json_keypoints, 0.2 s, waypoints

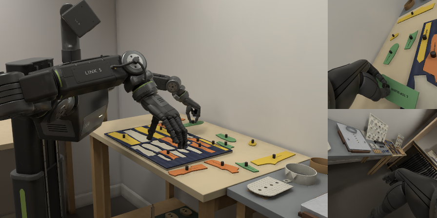R 457 -320 1122, 0 0 -100, 96 -29 0, 81, tips 13 -10 103, 18 89 104, 3 90 105, -11 90 102, -24 88 86. L 381 583 921, -1 1 -100, -96 -26 1, 4, tips 12 -26 104, 13 -48 106, 5 -37 61, -9 -34 54, -18 -33 49. Base. Camera 667 -1226 1432, -23 94 -24, 97 23 0
{"right": {"points": [457.2, -320.8, 1241.9, 408.7, -305.5, 1122.1, 504.9, -335.1, 1121.7], "thumb": [12.6, -10.4, 103.3], "index": [17.7, 89.0, 104.3], "middle": [3.3, 89.6, 105.3], "ring": [-10.5, 89.9, 102.2], "little": [-23.7, 87.9, 85.8]}, "left": {"points": [382.4, 582.2, 1040.7, 369.9, 579.7, 920.8, 393.0, 586.1, 920.6], "thumb": [12.2, -25.7, 104.3], "index": [13.3, -47.8, 105.6], "middle": [5.0, -36.7, 60.6], "ring": [-8.7, -33.5, 54.2], "little": [-17.9, -33.2, 48.8]}, "base": [0.0, 0.0, 0.000]}

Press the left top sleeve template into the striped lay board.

{"right": {"points": [456.9, -320.7, 1241.9, 408.5, -305.4, 1122.1, 504.6, -335.0, 1121.7], "thumb": [12.5, -10.3, 103.3]}, "left": {"points": [373.3, 555.3, 1040.9, 362.9, 556.5, 920.9, 383.8, 554.7, 920.9], "thumb": [12.4, -27.6, 103.8], "index": [13.6, -45.3, 105.6], "middle": [5.0, -36.6, 60.4], "ring": [-8.0, -33.9, 54.8], "little": [-17.6, -33.2, 48.7]}, "base": [0.0, 0.0, -0.001]}
